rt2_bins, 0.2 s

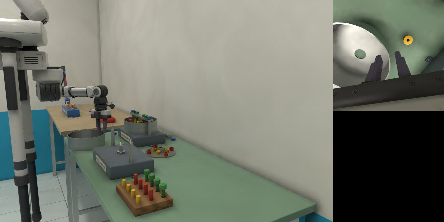R 492 121 918, 0 -1 -100, 70 -71 1, 30. Base. Camera 312 -1386 1290, 35 92 -17, 94 -35 1

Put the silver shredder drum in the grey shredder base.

0 129 129 129 128 128 139 186 128 128 128
